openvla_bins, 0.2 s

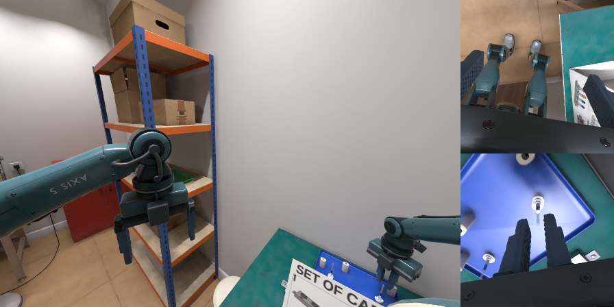R 519 428 515, 0 97 24, 33 23 -91, 16. L -142 188 322, 0 97 24, 88 -11 46, 110. Base. Camera 632, 0 -97 -24

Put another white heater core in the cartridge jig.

129 145 132 128 128 128 38 128 128 128 128 128 128 255 128 128 128
